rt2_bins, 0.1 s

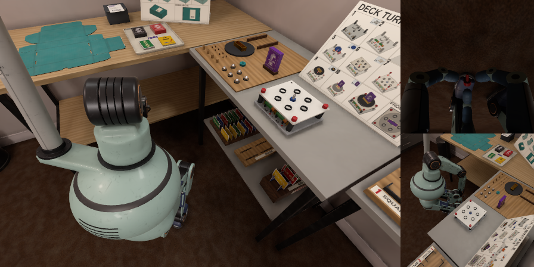R 150 136 102, -22 -9 -97, -14 -98 12, 34, tips 0 -25 133, 22 12 133, -22 13 133. Base. Camera -350 -283 1278, 63 13 -77, 22 -98 2

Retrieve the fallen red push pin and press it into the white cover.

0 128 128 127 128 128 128 193 128 128 128 128 128 128 128 128 128 128 128 128
